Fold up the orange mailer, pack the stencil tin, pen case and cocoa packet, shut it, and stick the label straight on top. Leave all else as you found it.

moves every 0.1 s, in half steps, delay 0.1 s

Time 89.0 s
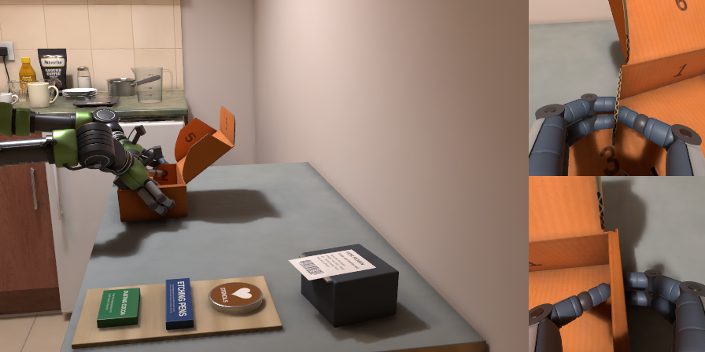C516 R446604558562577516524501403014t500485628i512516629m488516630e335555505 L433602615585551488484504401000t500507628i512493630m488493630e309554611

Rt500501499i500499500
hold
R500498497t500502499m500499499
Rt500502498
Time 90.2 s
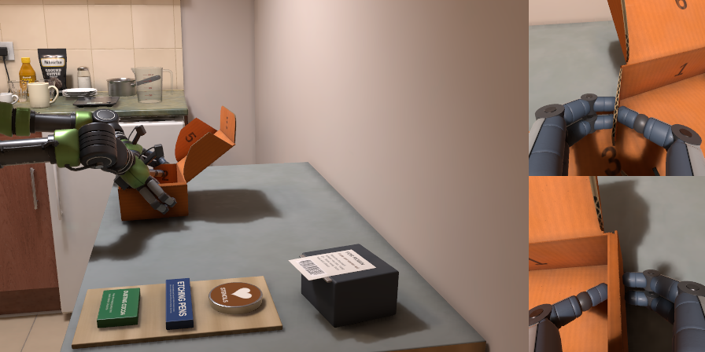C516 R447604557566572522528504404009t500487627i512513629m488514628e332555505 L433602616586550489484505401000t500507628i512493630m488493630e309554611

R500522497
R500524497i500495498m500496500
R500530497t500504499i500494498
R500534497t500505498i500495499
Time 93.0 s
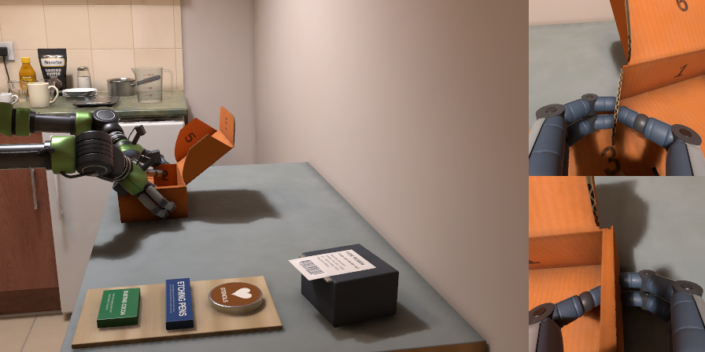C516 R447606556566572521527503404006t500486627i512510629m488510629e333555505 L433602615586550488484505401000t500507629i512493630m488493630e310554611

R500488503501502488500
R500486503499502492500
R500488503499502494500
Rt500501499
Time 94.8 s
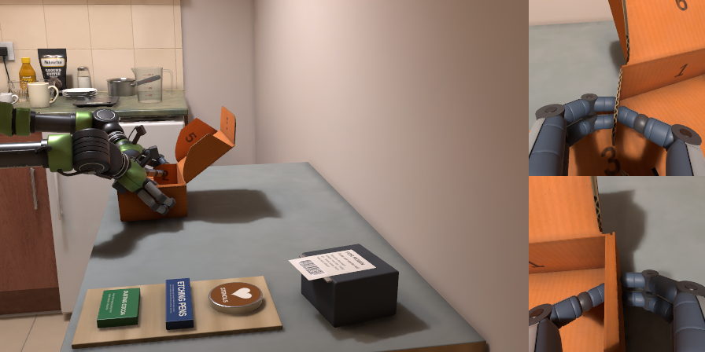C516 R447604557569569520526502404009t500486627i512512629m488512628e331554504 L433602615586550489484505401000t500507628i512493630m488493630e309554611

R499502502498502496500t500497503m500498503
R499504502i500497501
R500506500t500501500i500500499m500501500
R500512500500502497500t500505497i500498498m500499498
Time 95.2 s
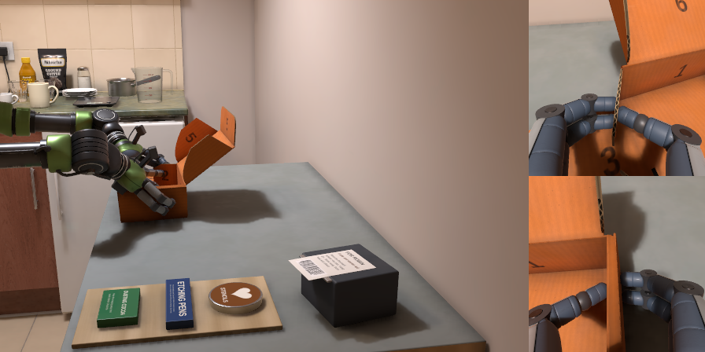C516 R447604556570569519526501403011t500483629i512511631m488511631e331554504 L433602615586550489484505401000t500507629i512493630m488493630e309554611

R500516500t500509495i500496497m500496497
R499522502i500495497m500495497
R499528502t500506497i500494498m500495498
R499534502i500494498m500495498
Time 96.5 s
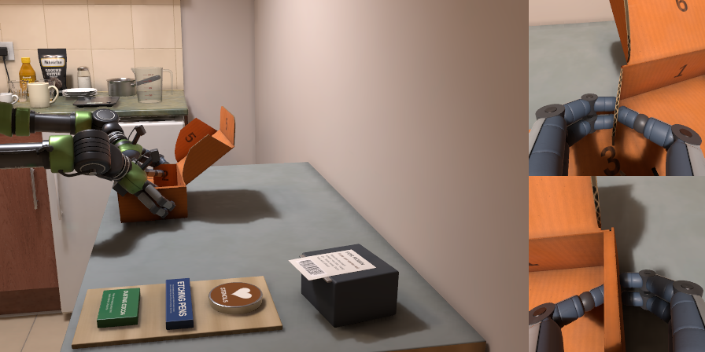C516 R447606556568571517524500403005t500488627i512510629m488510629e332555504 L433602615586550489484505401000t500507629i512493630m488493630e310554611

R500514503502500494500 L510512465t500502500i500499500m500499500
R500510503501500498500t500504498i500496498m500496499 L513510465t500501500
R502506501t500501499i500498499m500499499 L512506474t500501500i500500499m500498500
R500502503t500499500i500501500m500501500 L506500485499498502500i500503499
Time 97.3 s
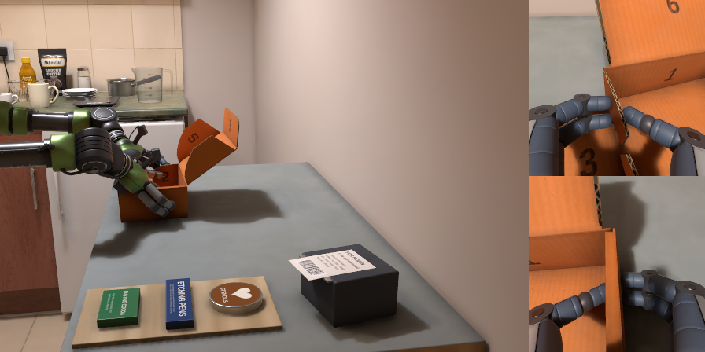C516 R447606557565574518525501403009t500486627i512512629m488512629e334555505 L434600610581558496494500400018t500518629i512483630m488484630e306553613

R493498502474506560500t500489501i500512501m500509501 L476450512479464549500t500503500i500496500m500495500
R493502502468508564500t500494502i500507501m500506501 L468440524472478562500t500504501i500495501m500493501
R493502502473508554500t500492502i500509501m500509501 L458448554473490567500t500507500i500492500m500491500
R495500504480506540500t500497501 L451468581478496568500
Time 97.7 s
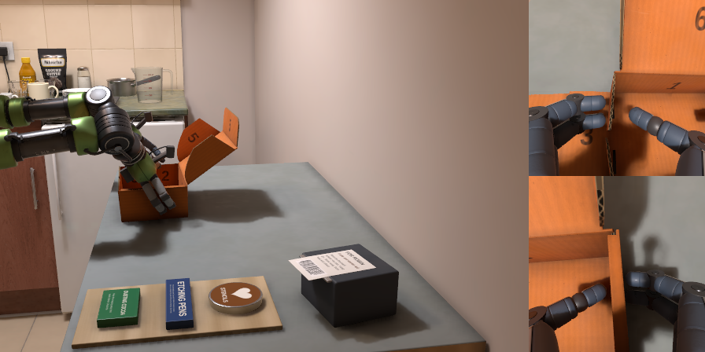C516 R445606557539592505523495403024t500478628i512520630m488518630e348556509 L430592612562579501515490402029t500524629i512477630m488478631e310554614

R494500505489502525500t500494500i500506500m500508500 L447484600483498567500t500504500i500496500
R494500505t500497500m500505500 L446496604484500565500m500498500
R492502507t500494500i500505500m500506500 L454526597486500557500
R495502506i500504500 L463558587489500546500
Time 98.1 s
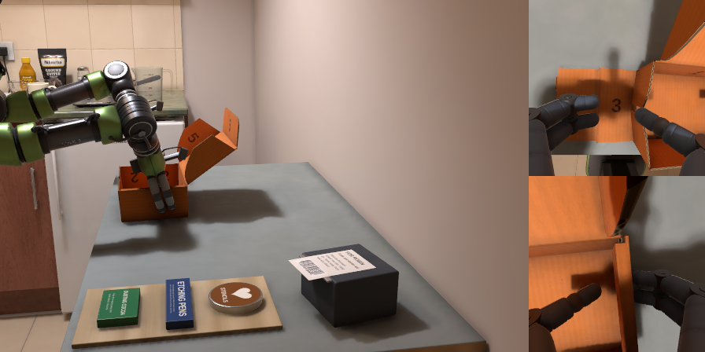C516 R444606558526597498523492403036t500473629i512526630m488526630e353556511 L421590628529595493521486403039t500529629i512473630m488473630e325556616

R497502508t500494500i500506500m500506500 L471582578490500540500
R497500508i500504500m500504500 L476586569492502534500
R495500506t500495504i500505504m500505504 L483562550494502525500
R495500506i500504504m500504504
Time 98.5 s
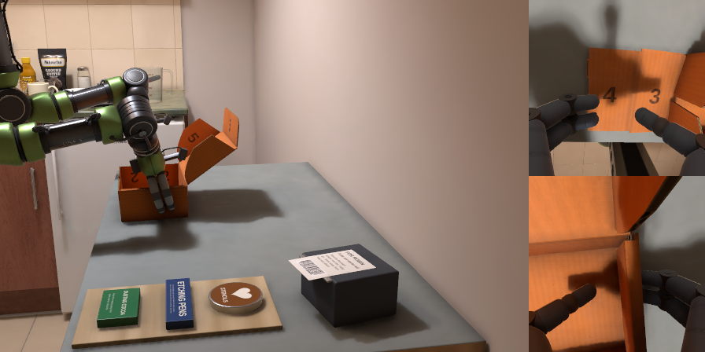C516 R444607559526597498523492403047t500467629i512531631m488531630e353556511 L416603640507599487524486404039t500529629i512472630m488472630e335556621

R495502506t500495506i500505506m500505506
R494502505 L497502500
R495508504t500498503
R496516502
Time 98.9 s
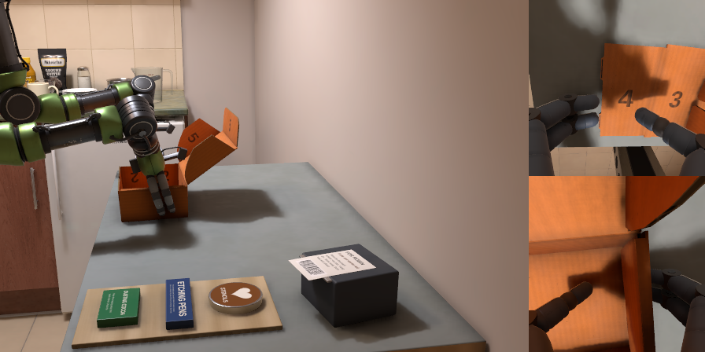C516 R443607561526597498523492403058t500462635i512537637m488537637e353556511 L415606643503599486524486404039t500529629i512472630m488472630e336555622

R499522502
R498524499
R500522497
R499520494497502500500
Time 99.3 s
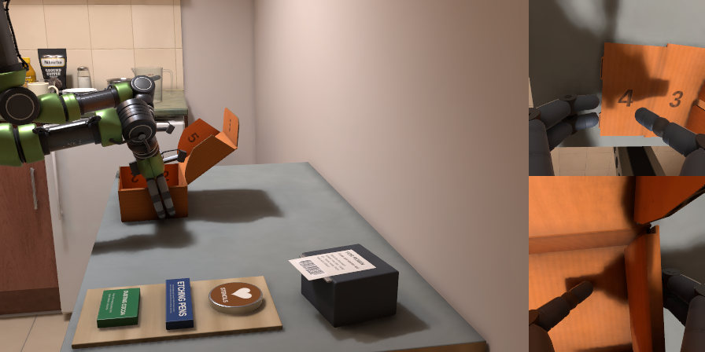C516 R443609561526597499523493403056t500464635i512537637m488537637e353556511 L415606643503599486524486404039t500529629i512472630m488472630e336555622

Rt500497502
R499518494t500497503
hold
Rt500496503
Rt500496503
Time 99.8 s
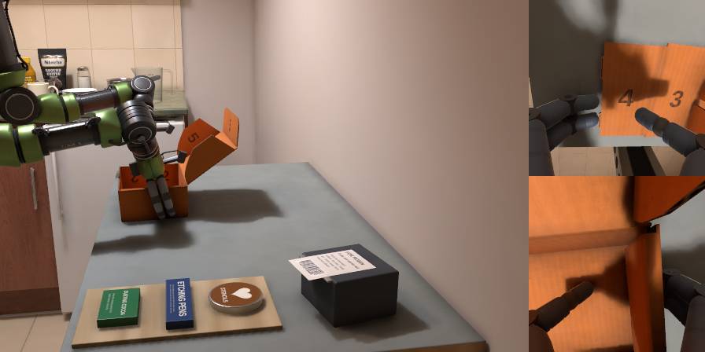C516 R443609561526597500523494403056t500464635i512537637m488537637e353556511 L415606643503599486524486404039t500529629i512472630m488472630e336555622

Rt500495504
L503500500
hold
Rt500494504
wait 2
L504518501
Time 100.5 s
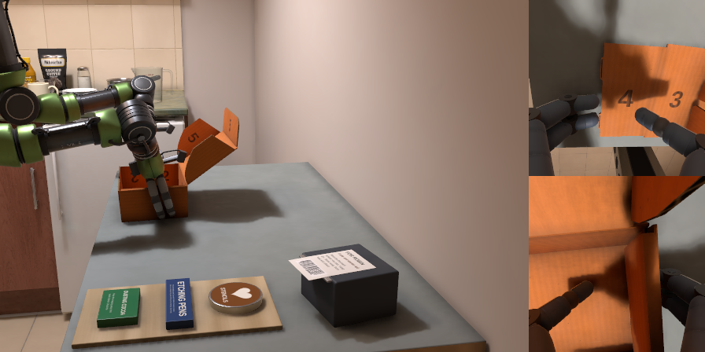C516 R443608561525597501523495403056t500464636i512537637m488537637e353556511 L415606643503599486524486404039t500529629i512472630m488472630e336555622

Rt500493503 L508532503
L506534502
L504526498
Rt500492503 L504514491
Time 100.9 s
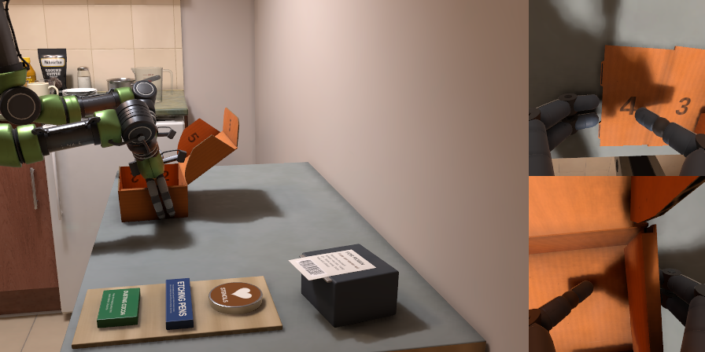C516 R443608561525597501523495403056t500463636i512537637m488537637e353556511 L416610643503599486524486404039t500529629i512472630m488472630e337555623

L506506482
L506502482
Rt500492503 L503500485
L503492490
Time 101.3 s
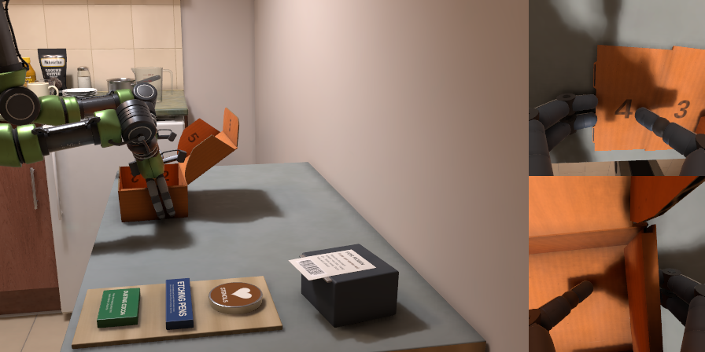C516 R443608561526597501523495403056t500463636i512537637m488537637e353556511 L417611641503599487524486404042t500529629i512470631m488470631e336555622

Rt500491503 L501482491
L503466490492500497500m500504499
L502454487485502497500i500504499
Rt500490502 L505446479479502495500i500506499m500506499
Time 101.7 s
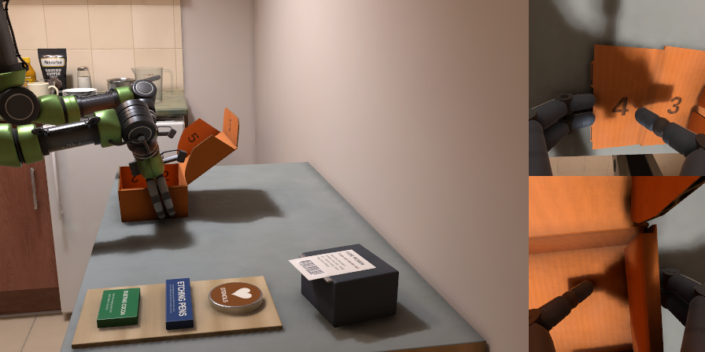C516 R443608561525597501523495403056t500463636i512537637m488537637e353556511 L417606640505599484524483404044t500529629i512468632m488468631e336555622

L507444470476500495500i500507498m500507498
L510448463479500495500i500508498m500508498
Rt500489503 L510456455484500495500i500509498m500509498
L511468454488502493500i500509498m500510498
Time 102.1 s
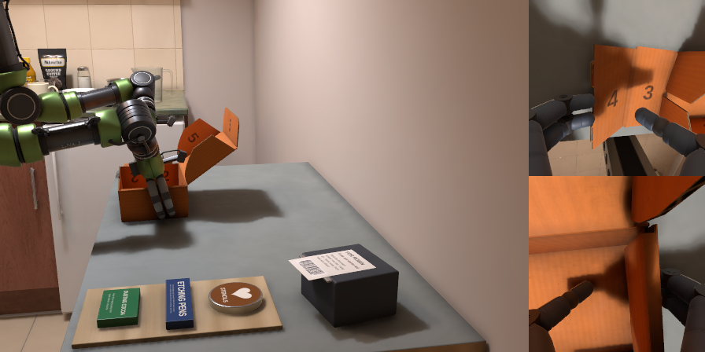C516 R443609561526597500523494403056t500463636i512537637m488537637e353556511 L418597636507596473523472407042t500529629i512469630m488469630e337555623

L510476460491500491500i500508499
Rt500489503 L503478482496500492500i500506500m500506500
Rt500489503 L496478512500500493500m500503501
L490496547502500497500i500498501m500498501
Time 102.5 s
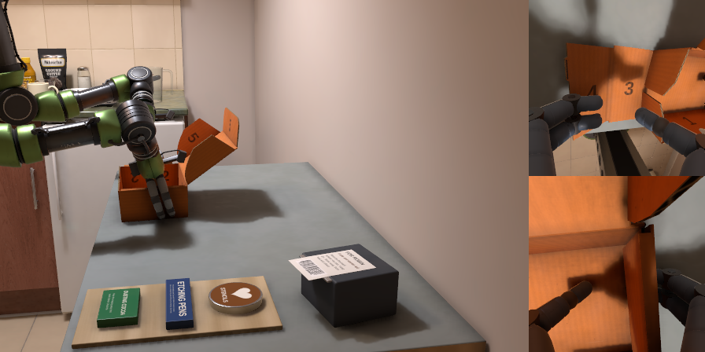C516 R443609561525597501523495403058t500462636i512537637m488537637e353556511 L419593632511595471521469407034t500529629i512477629m488477629e335556622

L484524570503500502500i500495501m500495501
L484556570500500507500m500495501
L489576556496500509500
L494578528m500498501
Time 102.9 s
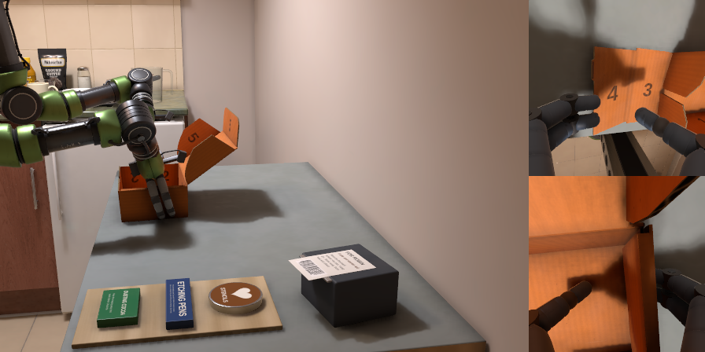C516 R443609561525597501523495403058t500462636i512537637m488537637e353556511 L416599642509595471522469407039t500529629i512473630m488473630e338555625

L500568507
L501546496
hold
hold
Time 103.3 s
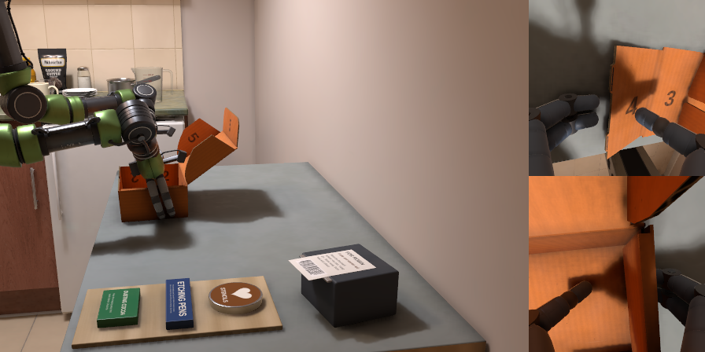C516 R443609561525597501523495403058t500462636i512537637m488537637e353556511 L416608643508595470523469408039t500529629i512473630m488472631e339555626

hold
hold
L505502486502500501500
L508502471504500501500
L512500459508500503500
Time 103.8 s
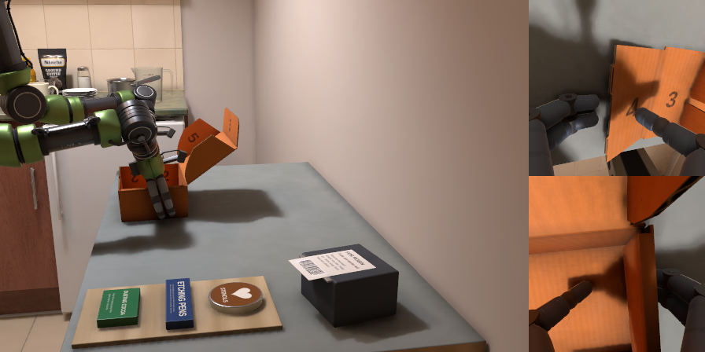C516 R443609561525597501523495403058t500462636i512537637m488537637e353556511 L416608642508595470523469408039t500529629i512473630m488472631e338555625

L512496457509500501500
L511476461506500502500
L509452464503500500500
L510422460492500494500
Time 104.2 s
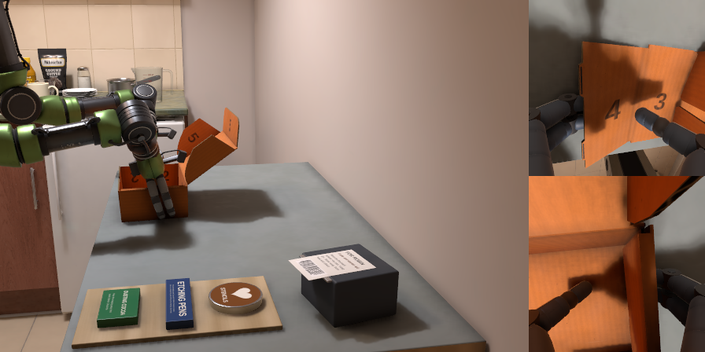C516 R443609561525597501523495403058t500462636i512537637m488537637e353556511 L418606636507597475523474406040t500529629i512472630m488472631e336555622

L512404449484500488500
L514400436477502483500
L518406429475502484500
Rt500490503 L519420420475502487500
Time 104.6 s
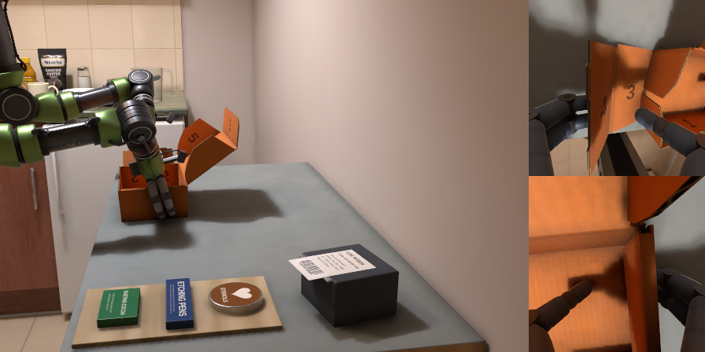C516 R443609561525597501523495403058t500462636i512537637m488537637e353556511 L420591627513593467521465409040t500529629i512472631m488472631e334556621

L521436414477502491500
L523452411i500501500
L521468414
L517480436m500501499
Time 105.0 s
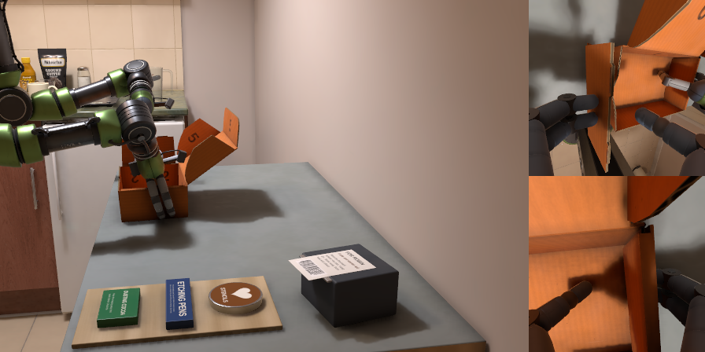C516 R443608561525597501523495403058t500462636i512537637m488537637e353556511 L424581612517589457518454413040t500529629i512472630m488471631e333556620

L508492469
L496494526507498498500m500502499
L482494571516498495500
L479482589531496491500
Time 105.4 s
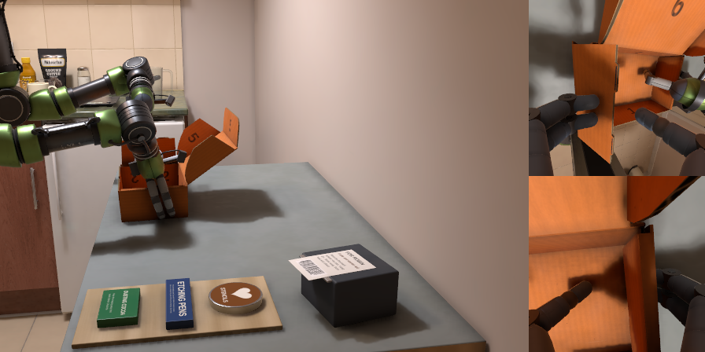C516 R443609561525597501523495403058t500462636i512537637m488537637e353556511 L425579609518589458518455412040t500529629i512472630m488472630e333556619

L483472587541494488500t500505501i500495501m500497501
L496478594542494486500t500510510i500491509m500491510
L508492605537494487500i500491509m500491510
L514508617530494490500t500508509i500493508m500493508
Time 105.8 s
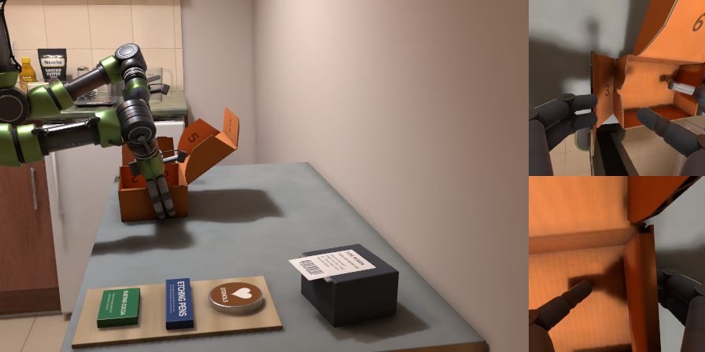C516 R443608561526597501523495403058t500462636i512537637m488537637e353556511 L423575625526594478518473405052t500535634i512466635m488467635e332556620

L513516621525494489500i500496504m500495504
L499524620521496485500i500497502
L485530615515498483500m500498501
L479548593508500493500
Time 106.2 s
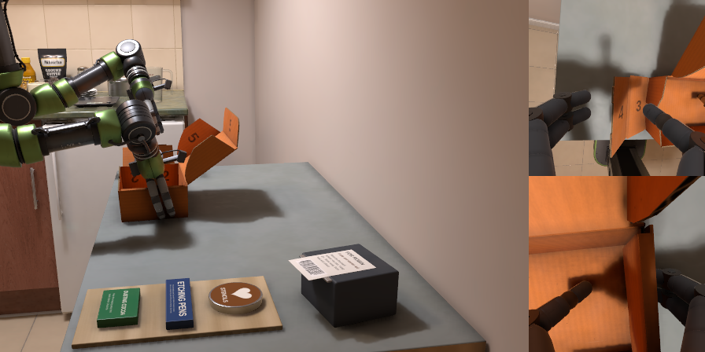C516 R443608561525597501523495403058t500462636i512537637m488537637e353556511 L424578645533594492519485403064t500541640i512460641m488460641e334556622

L482562569502500504500
L490552540
L496530519501498506500
hold
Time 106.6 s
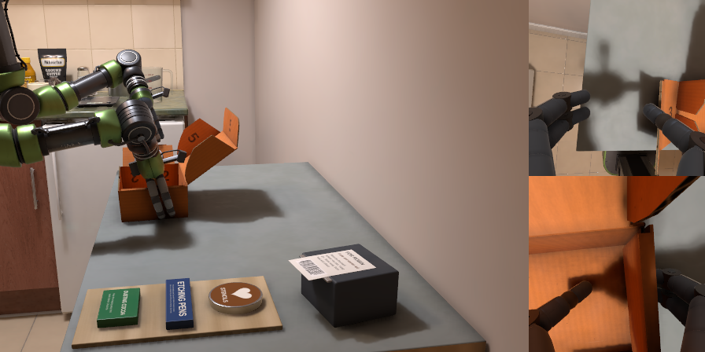C516 R443608561525597501523495403058t500462636i512537637m488537637e353556511 L421586656533594493519486403064t500541640i512460641m488460641e335555623

hold
hold
hold
L502516497494502501500
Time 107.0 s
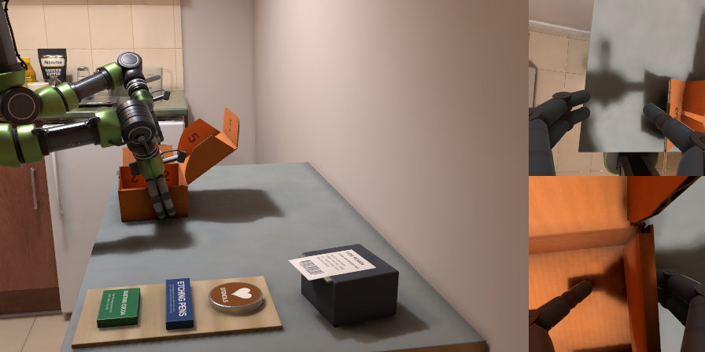C516 R443608561525597501523495403058t500462636i512537637m488537637e353556511 L421587656533594494520487403064t500541640i512460641m488460641e335555623

L504532495487504501500
L505546494483506500500
L506546492481506499500
L507534483483504500500
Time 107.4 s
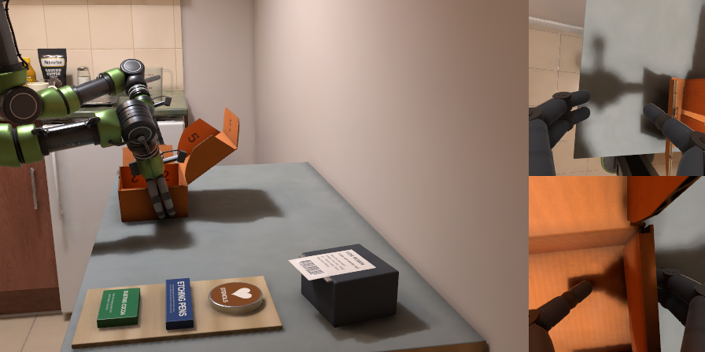C516 R443608561525597501523495403058t500462636i512537637m488537637e353556511 L421593655532593485517479404064t500541640i512460641m488460641e336555625

L511514471484504498500t500497496i500503496m500503496
L517492446482506497500t500497500i500503500m500503500
L524478423479506495500t500497496i500503496m500503496
L528470404478506493500t500499500i500501500m500501500
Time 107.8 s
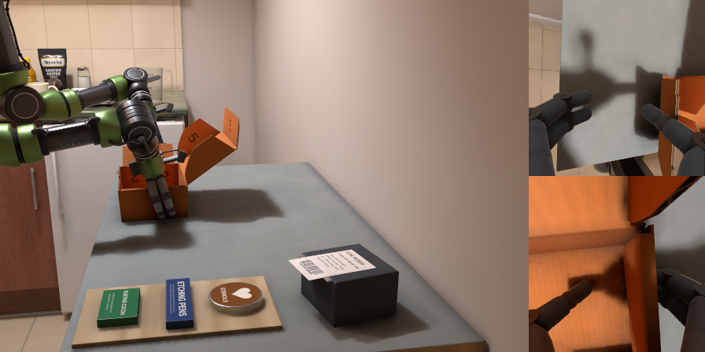C516 R443608561525597501523495403058t500462636i512537637m488537637e353556511 L424593648533591475514469406058t500538639i512463640m488463640e336555624

L531470396478506493500t500495499i500504499m500504499
L531474394484506495500t500491498i500506499m500506499
L530480391490504497500
L529490390t500493497i500506498m500505498
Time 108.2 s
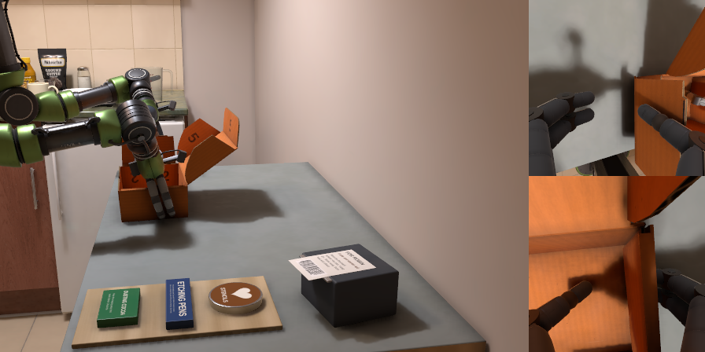C516 R443608561525597501523495403058t500462636i512537637m488537637e353556511 L429589630535587465510459409045t500530636i512468638m488468638e335556621

L529502390t500498499i500502499m500502499
L526520397t500498498i500503498m500503498
L523536411500500500500t500501499i500500498m500501498
L514552436510496503500t500500498i500501498m500502498
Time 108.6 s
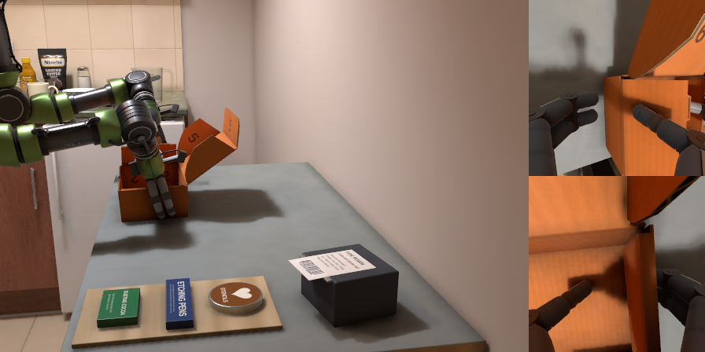C516 R443608561526597501523495403058t500462636i512537637m488537637e353556511 L433590613535587464510459409036t500524633i512471636m488471636e332556619

L510564460519494504500t500499495i500503494m500504494
L503562482521492505500t500500496i500502495m500502495
L501550496519494504500t500502497
L499536502515496503500t500504500i500499499m500499499
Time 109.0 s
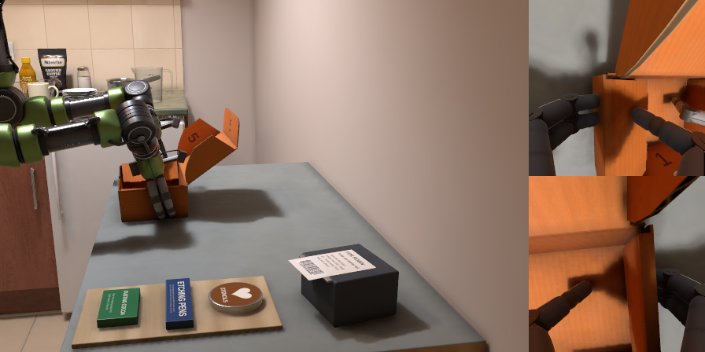C516 R443608561526597501523495403058t500462636i512537637m488537637e353556511 L434599608533591474514468406035t500525629i512473630m488473631e330556618

L499528504510498503500t500501501i500502500m500502500
L498522506509498501500t500497500
L499518509508498503500t500495499m500503499
L499516509509496501500
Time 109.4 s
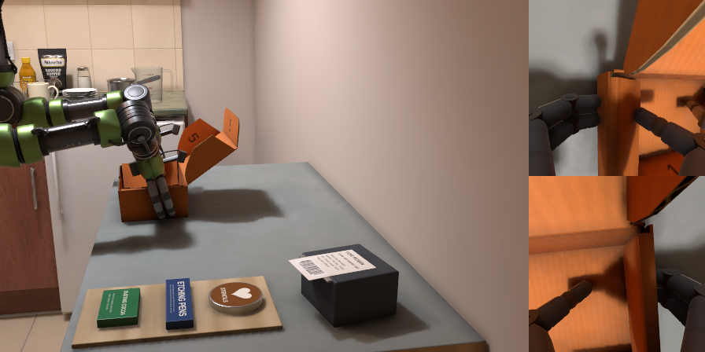C516 R443608561526597501523495403058t500462636i512537637m488537637e353556511 L434603609533592480516474405033t500525628i512475630m488475630e329556618

L499512509508496503500t500497499i500502499m500502499
L497512508509498501500t500497499i500503499m500503499
L499510509509498501500t500497499i500503499
L499508509508498503500t500496499i500503499m500503499
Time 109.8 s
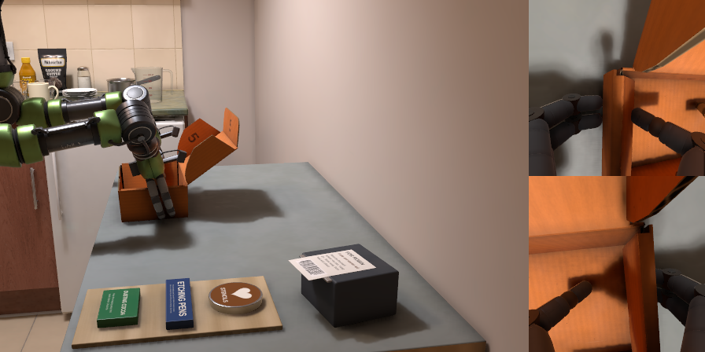C516 R443608561525597501523495403058t500462636i512537637m488537637e353556511 L433605610532594485517479404028t500523627i512477629m488478629e328556618

L499506509506498502500t500496500i500503500
L499504504t500496499i500503500m500503500
L499504502t500495499i500503500m500503500
L500504500502500501500t500494498i500504499m500504499
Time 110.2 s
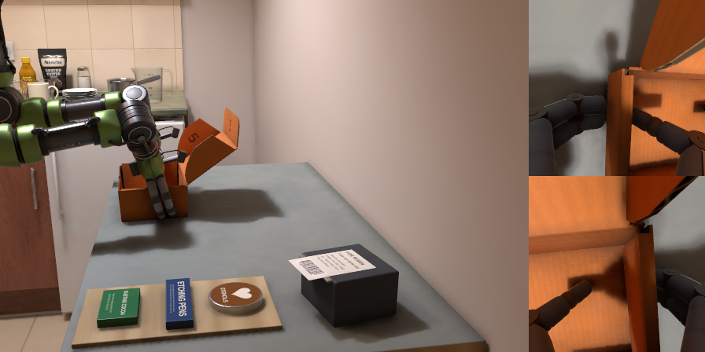C516 R443608561525597501523495403058t500462636i512537637m488537637e353556511 L433606611531594488518481403022t500520627i512480629m488480629e328556618

Lt500494498i500504499m500504499
Lt500494498i500504499m500504499
Lt500496499m500503500
Lt500495499i500502500
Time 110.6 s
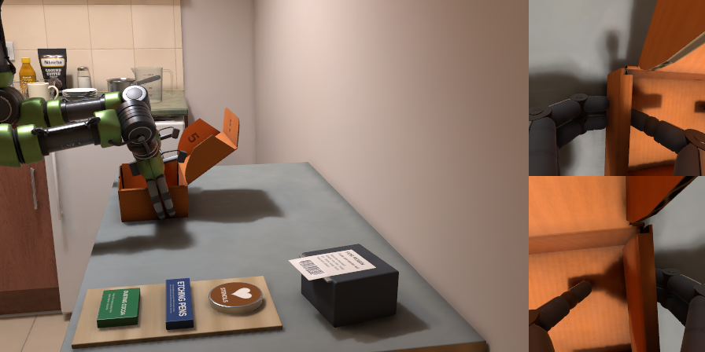C516 R443608561525597501523495403058t500462636i512537637m488537637e353556511 L433606610531594489518482403015t500516626i512484628m488484628e328556618

Li500502500m500502500
Lt500494498i500503500m500504500
Lt500494497i500504499m500504499
Lt500493497
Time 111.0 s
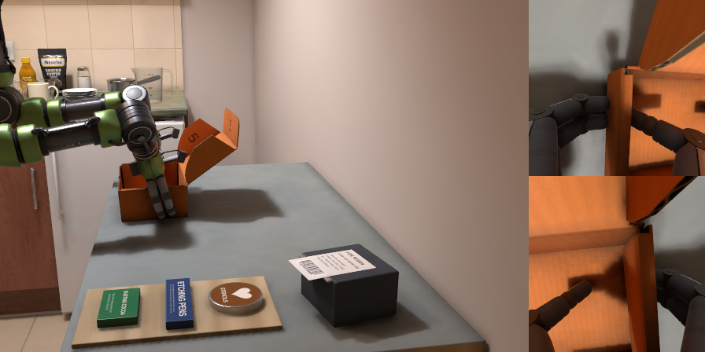C516 R443608561525597501523495403058t500462636i512537637m488537637e353556511 L433606611531594489518482403013t500515627i512485629m488485629e328556618

Li500504499m500504499
hold
Lm500505499
Lt500493497
L500498500506498492500i500504499
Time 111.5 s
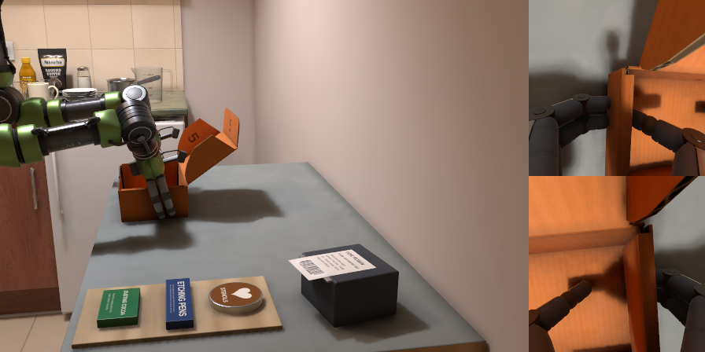C516 R443608561525597501523495403058t500462636i512537637m488537637e353556511 L433606611531595489519482403012t500515627i512486629m488486629e328556618

L500492500520494480500
L500490500530492470500
L499490502533490462500i500505498m500506498
Rt500491502 L500494503529492457500
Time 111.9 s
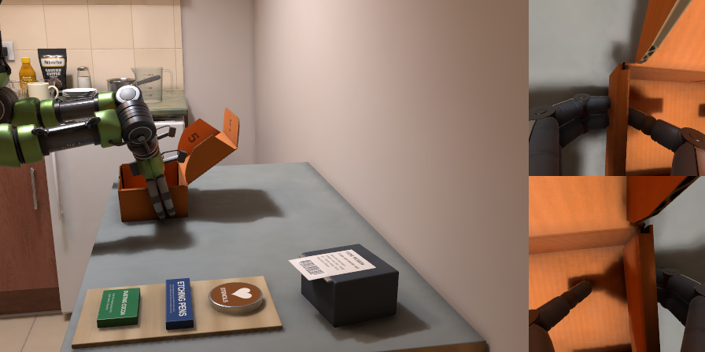C516 R443608561525597501523495403058t500462636i512537637m488537637e353556511 L433605611541591500520491402011t500514628i512486630m488486629e320556617

L499496504525492452500
L499498504519496457500t500492496i500505497
L499498504511498471500
Rt500491503
